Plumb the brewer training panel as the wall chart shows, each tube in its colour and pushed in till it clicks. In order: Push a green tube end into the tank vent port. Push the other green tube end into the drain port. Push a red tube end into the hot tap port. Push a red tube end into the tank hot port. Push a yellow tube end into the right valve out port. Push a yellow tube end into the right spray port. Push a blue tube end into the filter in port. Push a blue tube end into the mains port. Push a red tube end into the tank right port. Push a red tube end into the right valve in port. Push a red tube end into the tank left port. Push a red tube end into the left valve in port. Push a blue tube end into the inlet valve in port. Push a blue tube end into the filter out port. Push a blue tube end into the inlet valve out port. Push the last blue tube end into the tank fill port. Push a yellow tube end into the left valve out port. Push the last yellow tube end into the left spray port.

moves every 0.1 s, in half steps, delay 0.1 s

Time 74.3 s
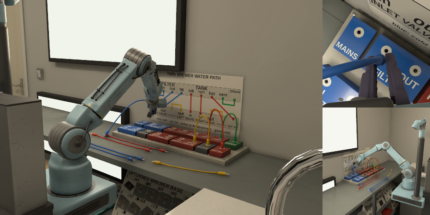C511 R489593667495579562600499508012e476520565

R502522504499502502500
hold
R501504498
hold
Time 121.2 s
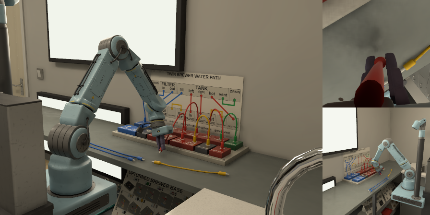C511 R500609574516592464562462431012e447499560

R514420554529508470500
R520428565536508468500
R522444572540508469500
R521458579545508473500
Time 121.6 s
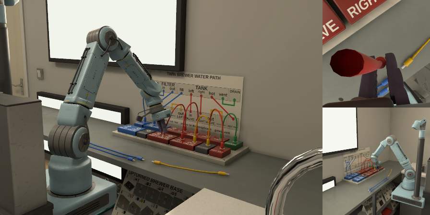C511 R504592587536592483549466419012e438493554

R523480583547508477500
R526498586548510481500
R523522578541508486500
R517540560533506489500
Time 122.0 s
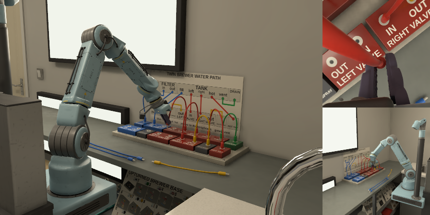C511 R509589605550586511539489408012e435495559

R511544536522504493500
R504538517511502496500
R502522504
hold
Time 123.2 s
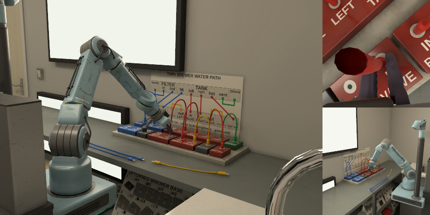C511 R512601611560577523536500407012e430505573

R500518500
R498522499
R498530499
R498534499
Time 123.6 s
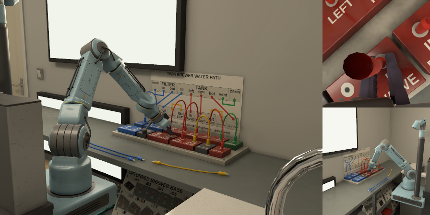C511 R512603612561576524536500407012e429507575

R498540499
R498540499
R498540499
R498538499
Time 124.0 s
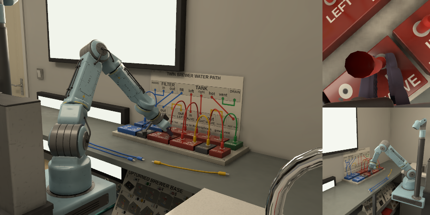C511 R512604612561575524536500407012e428508577

R498528499
R498516499
R498506499
R498498499
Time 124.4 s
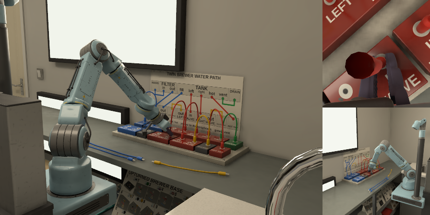C511 R512605612560576524536500407012e429508575

R498496499
hold
hold
R500500500500500500500
hold
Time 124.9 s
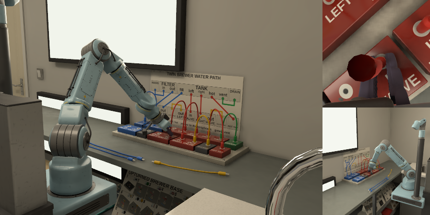C511 R512605612560577523536500407012e430507575

hold
hold
R500500500500500500518
hold
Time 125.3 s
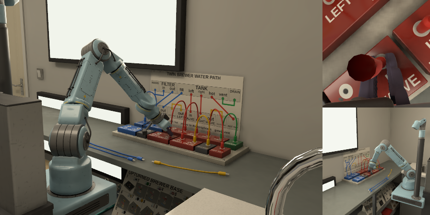C511 R512605612560577523536500407015e430507575

hold
hold
R491492498500500500497
R471476494499502502500
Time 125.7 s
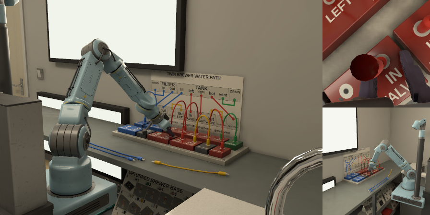C511 R512604612560577523536500407031e429507574

R444460491502504507500
R413454491507508519500
R394454491509512532500
R386460494510516540500
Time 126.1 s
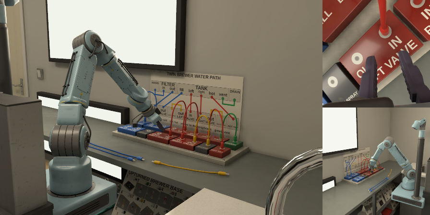C511 R494594610550583524530509405028e423495560

R387470500512518545500
R388480504512520547500
R393486505512522550500
R397492506511522552500
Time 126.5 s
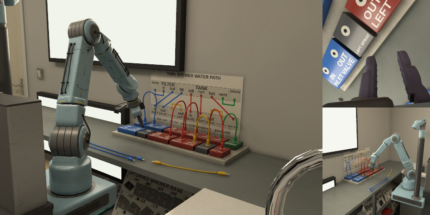C511 R470589610524594526509525404028e426487545

R401496507508520552500
R403498509507520553500
R406502508507522553500
R408506508507522553500
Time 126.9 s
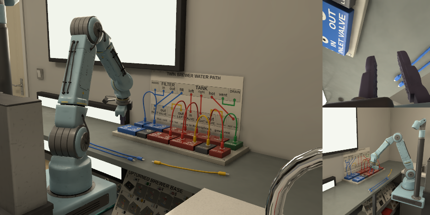C511 R449589612492595531483529406028e430486540

R410510509505520555500
R409516511503518555500
R409520511501516554500
R406528511503514555500
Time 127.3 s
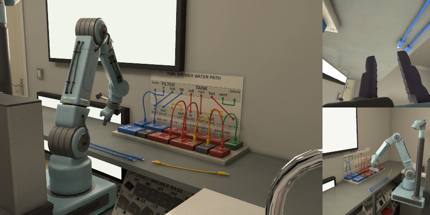C511 R429592614461584536460520411028e435488544

R411538511501514554500
R424550508501512548500
R441556507500508540500
R466550505501504527500
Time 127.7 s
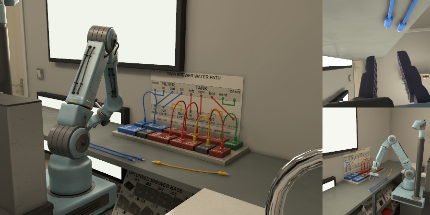C511 R413602616437566541448504415028e443496556

R485538503500502516500
R496520499501502508500
hold
R500500500
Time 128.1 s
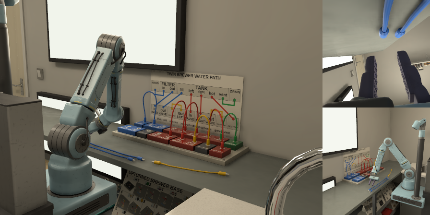C511 R411606616433561542447500415028e448501562

hold
hold
R483514504
R471528509498498499500
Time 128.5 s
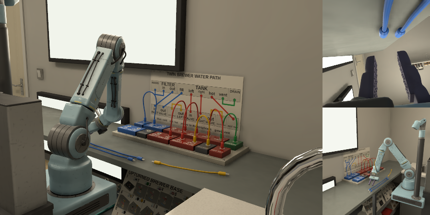C511 R409607616433561542447500415028e447501563

R470538511
R479540509
R490532505
R496520502500500500473
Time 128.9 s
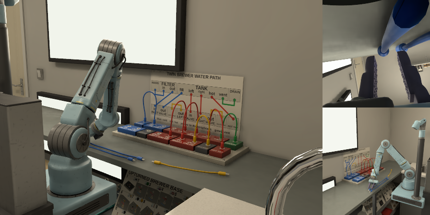C511 R405615618433562541448500415028e447507570

R498508499
hold
hold
hold
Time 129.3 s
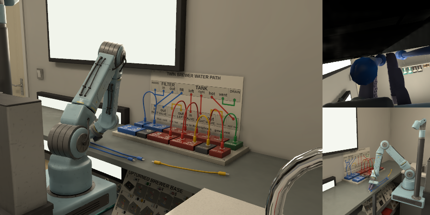C511 R404616618433561541448500415013e447508571

hold
R503498503
R506482502498502499500
R510458501498502496500
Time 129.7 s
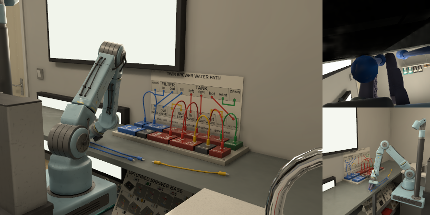C511 R405615618433562541447500415012e447507570

R524434500496506489500
R544418504494508482500
R562416508491510471500e438434415
R572424517489512461500e418446429
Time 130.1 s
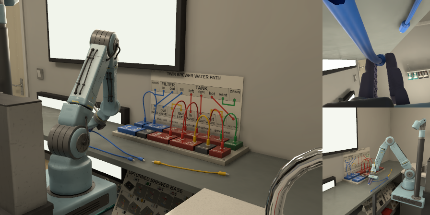C511 R414599619445572542443504418012e438493554

R568440525487508457500e420466455
R565454529487504454500e432482478
R560466531487502454500e444494497
R552474532485498456500
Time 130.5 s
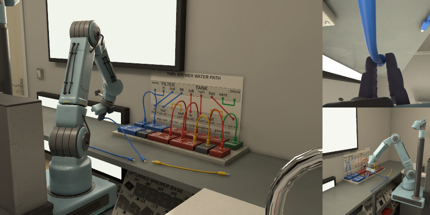C511 R428588625473589535443515419012e423488548

R551480536484496454500
R551486542481492452500
R550490543477490451500
R547496546475488449500
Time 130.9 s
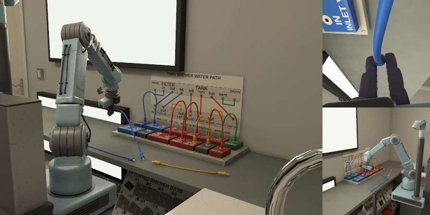C511 R440584633504598522454521414012e414492555

R545502549474486451500
R545508552473486455500
R545516555470486455500
R543526558468486457500
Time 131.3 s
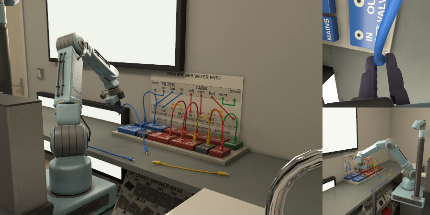C511 R450584644535593504469516406012e405505571

R538538557469486460500
R531550550473488466500
R522552535480492475500
R511546520486496485500
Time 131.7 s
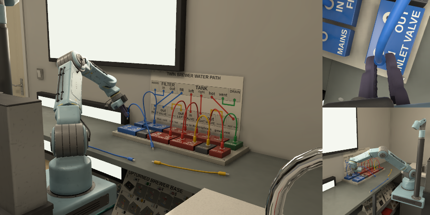C511 R457594654558581490480502402012e400524588

R505530507492498493500
R500514500
hold
hold
